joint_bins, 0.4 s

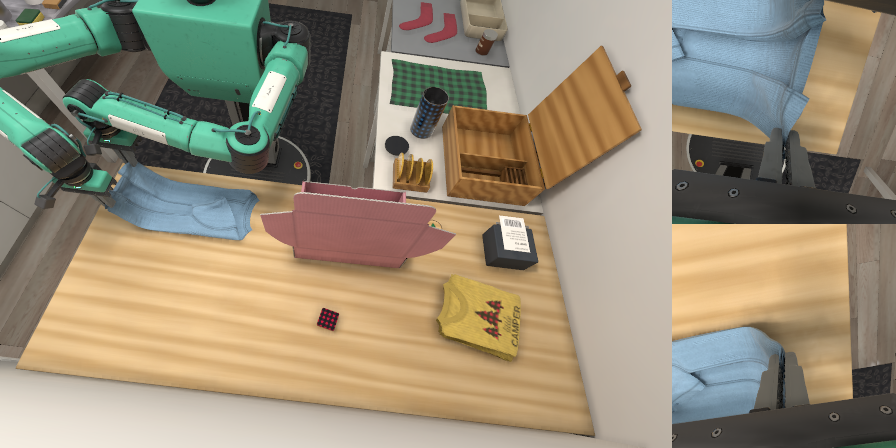R joints 103 37 -98 99 -81 89 61, 610 -167 127, 0 -2 -100, 0 -100 2, 4. L joints 90 -3 -80 94 87 -99 97, 472 -162 127, 5 -2 -100, 0 -100 2, 5. Torso joints 514. Base. Camera 984 436 888, -46 1 -89, -11 99 7

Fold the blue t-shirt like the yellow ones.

136 107 131 118 134 138 139 0 130 149 139 149 135 125 129 10 128 128 128 128
